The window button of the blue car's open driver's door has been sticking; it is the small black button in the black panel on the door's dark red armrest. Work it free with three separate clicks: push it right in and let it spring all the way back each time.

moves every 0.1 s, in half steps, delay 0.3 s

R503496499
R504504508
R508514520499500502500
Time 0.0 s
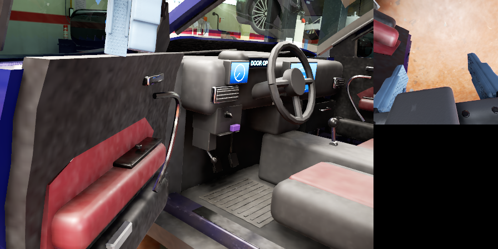C514 R483506355495599486545490411094e527460443

R512528535500498506500
R515540551499496508500
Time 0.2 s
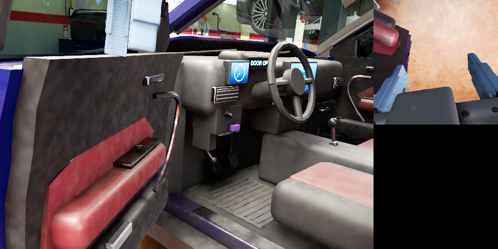C514 R483507355495599486545490411094e528461444

R521550564501494509500
R525556573505492512500
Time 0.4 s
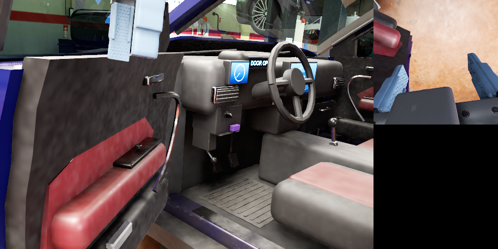C514 R484510359493599485546490412094e532463447

R525558578506490514500
R527558578508490515500
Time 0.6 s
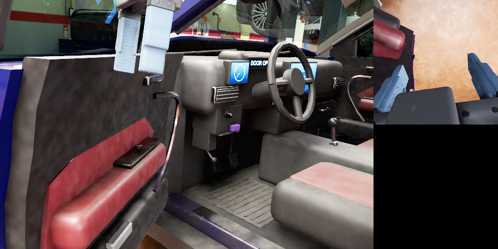C514 R485514364491598485547491412094e535465449

R529558579510488514500
R529556581512486514500
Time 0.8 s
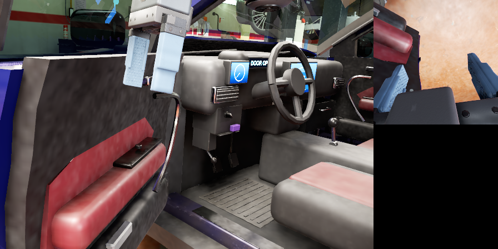C514 R488522375485598487552496414094e550470456

R529554581513484517500
R527552580515482518500
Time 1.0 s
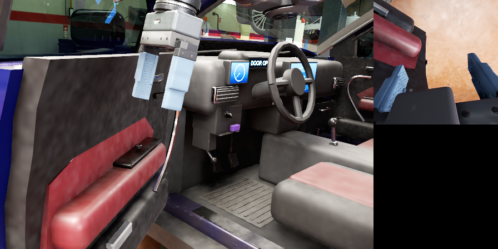C514 R491529383481598489555502417094e560473460

R526550582517480518500
R524548583518480516500
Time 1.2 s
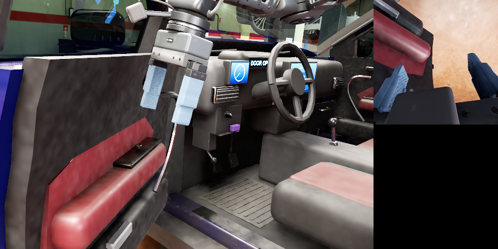C514 R493534390477597492559507419094e565474461

R522544583520480517500
R519540584520480517500
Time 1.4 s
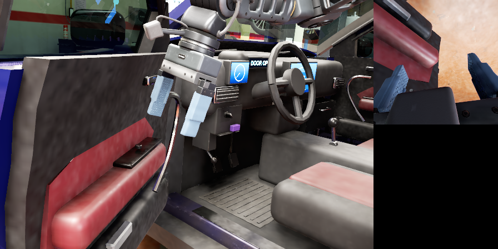C514 R496541401469595496565518426094e581475464

R517536585520480515500
R513534588521480513500
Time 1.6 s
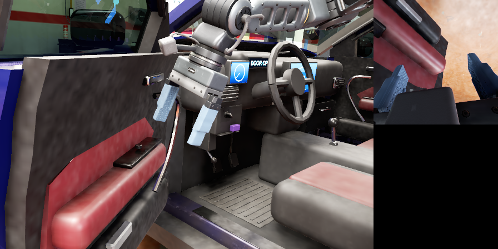C514 R498545408465594499568525431094e586475465

R509532589521478513500e548476501
R505528590520478511500
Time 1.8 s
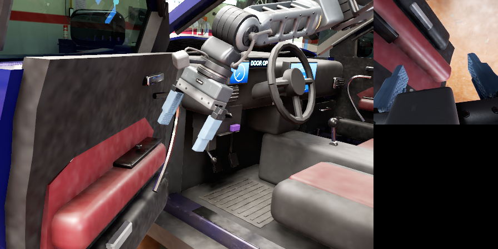C514 R500551420458591504572536441094e599474465

R501524593520478509500
R497522594520478509500
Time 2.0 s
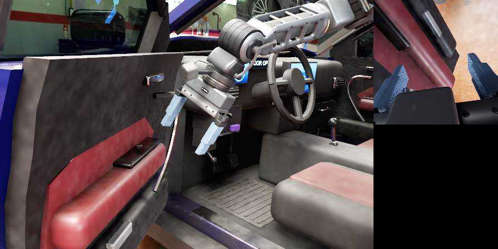C514 R500555429453588507575544450094e604472465

R494518589518480508500
R491512581517482506500e506494500
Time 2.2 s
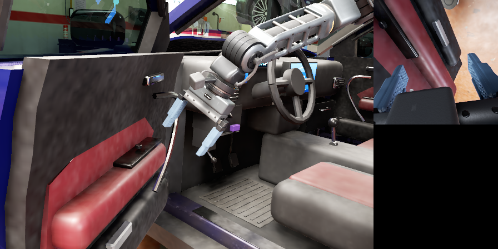C514 R500558439450586510577550460094e607469465

R492508565514486502500e503504499
R493504548510490501500e496500501
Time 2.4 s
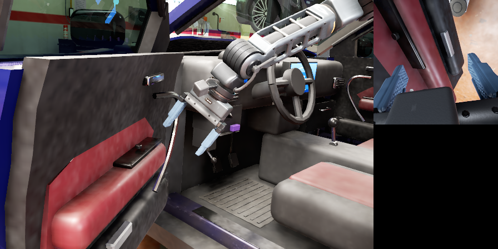C514 R499560449446584511578554470094e608467465

R496500526e493494502
R499498510504498501500e493494502
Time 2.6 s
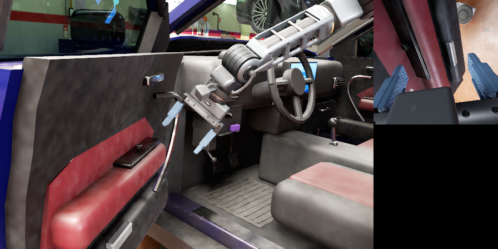C514 R498562457445582512579557478094e608467465

R500496500502500501500e496498501
hold
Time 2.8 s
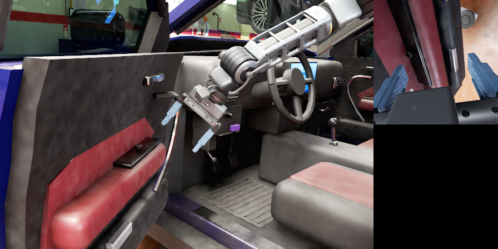C514 R498562460444582513580557480094e608467465

hold
R492504498
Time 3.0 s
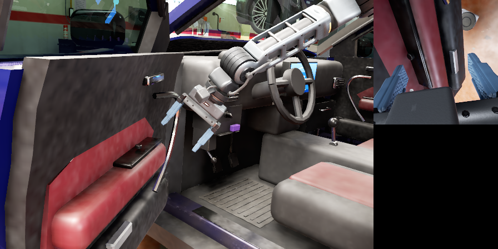C514 R498563461444582513580557481094e607466466

R480514498
R468526496
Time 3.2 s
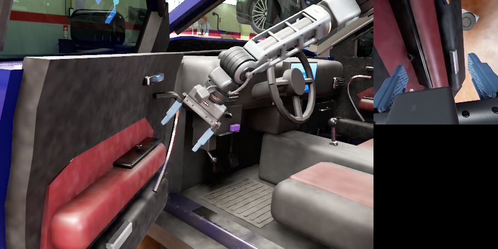C514 R498562461444582513580557481094e607466466

R459536495
R458540495
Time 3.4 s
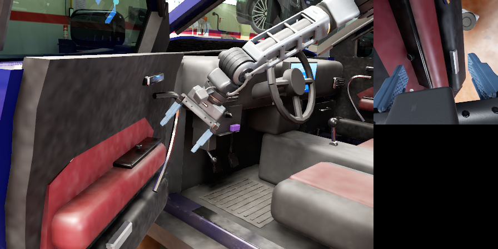C514 R496564460444582513580557481094e607466466

R461538496
R472532497
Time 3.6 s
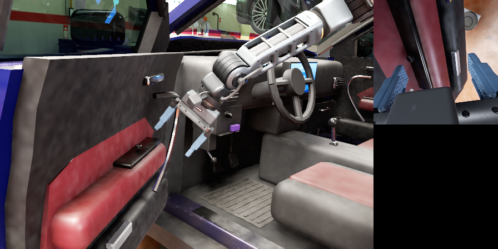C514 R491568460444582513580557481094e601472465

R484526499
R492522499
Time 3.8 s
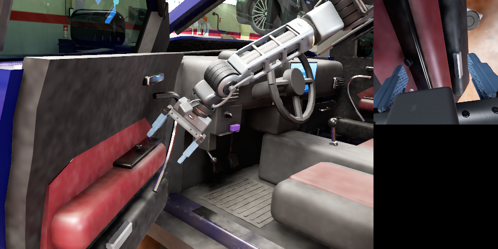C514 R487573460444582513580557481094e596476465

R498518499
R501512498
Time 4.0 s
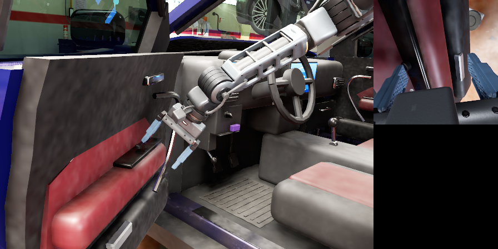C514 R485576460444582513580557481094e594479464

R501510498
R501508498e504516495
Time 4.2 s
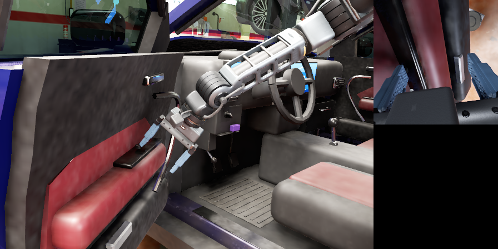C514 R484579460444582513580557481094e593481463

hold
hold
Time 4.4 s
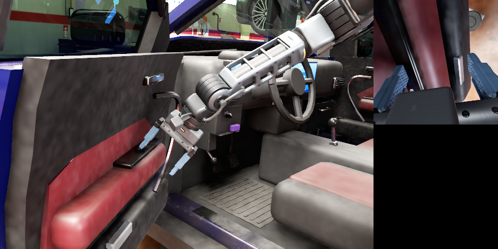C514 R484580460444582514579558481094e594482463

R503502497
R503494497
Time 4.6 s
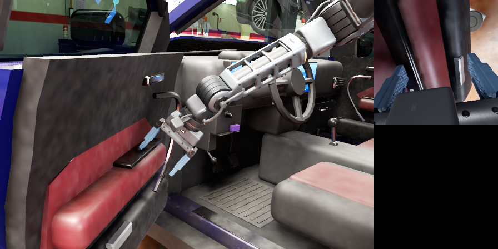C514 R484580460443581514579558481094e594483462

R503486497
R501482498
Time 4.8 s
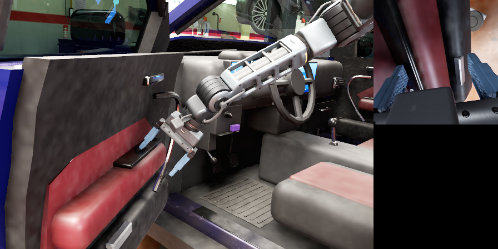C514 R484580460443581514579559481094e595484462

R501482498
R501492498
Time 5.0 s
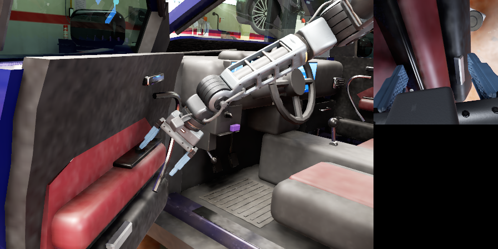C514 R484579460444581514579558481094e595483463

R501502498
R501510498
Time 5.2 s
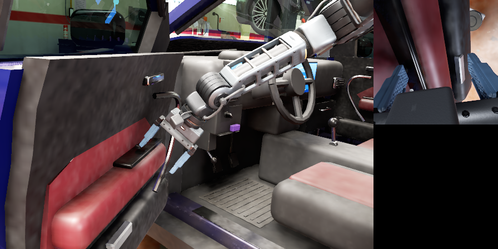C514 R484578459444582513579558481094e595482463

R503512499
R503510499
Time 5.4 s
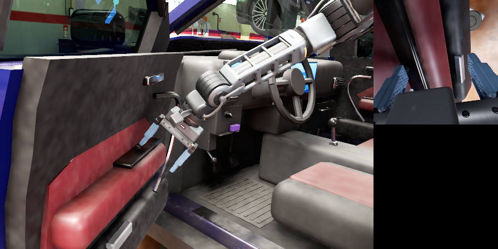C514 R484578459444582513580557481094e595481463

R503506499
R500496500
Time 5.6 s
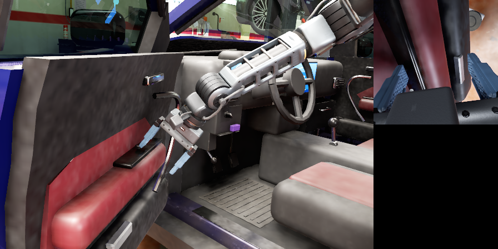C514 R484579459444582513580557481094e594483463

R503488499
R503482499
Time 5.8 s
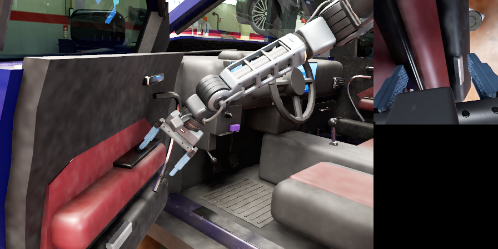C514 R484580459444582513579558481094e595483462

R501482498
R501490498
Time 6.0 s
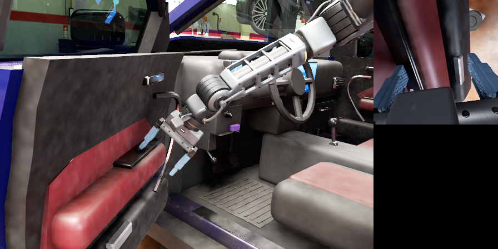C514 R484579459444582513579558481094e595483462

R500502500
R500512500
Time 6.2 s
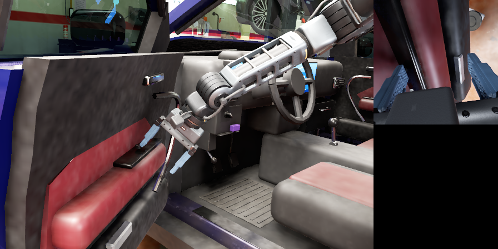C514 R484577459444582513580557481094e595481463

R501514498
R501510498
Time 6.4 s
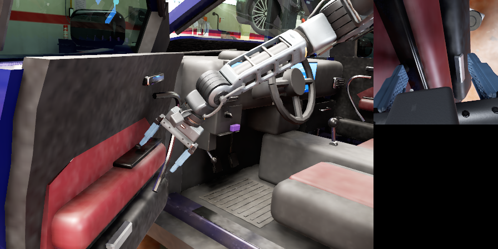C514 R484578459444582513580557481094e595482463

R501506498
hold
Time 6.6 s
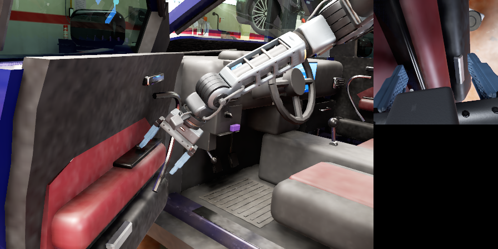C514 R484579460444582513580557481094e595483463

R503504499
hold
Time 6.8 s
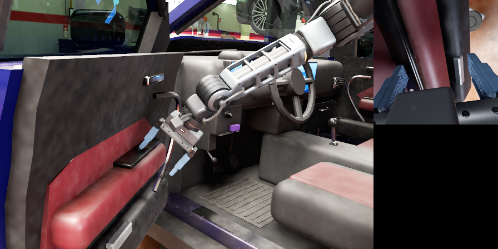C514 R484580460444581514579558481094e595484462

hold
R503492499
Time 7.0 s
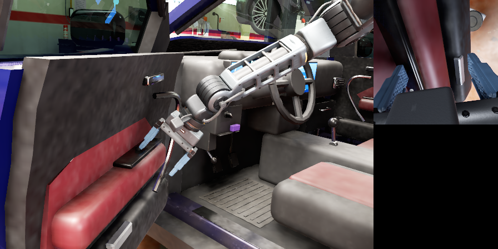C514 R484580460443581514579558481094e595484462

R505478497
R514460494e509464511
R526446490e525454512
